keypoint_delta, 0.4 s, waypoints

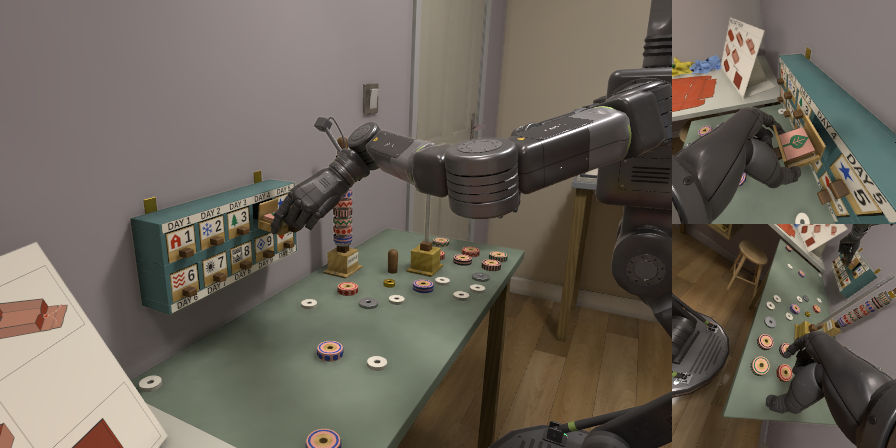R 480 367 1330, 1 100 0, -72 1 -69, 45, tips 15 6 124, 15 88 125, 6 44 74, -10 40 66, -21 39 59. L -99 277 919, -51 80 31, 52 0 85, 35, tips 16 -13 125, 16 -80 125, 7 -45 63, -10 -43 56, -22 -42 51. Base. Camera 499, 0 29 96, 100 1 0

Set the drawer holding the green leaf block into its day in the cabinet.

R500500500503500503497500497t500500500i500500500m500500500r500500500l500500500 L495505503489496490505496517t502476496i502524495m500500500r500500500l500500500 B500500500
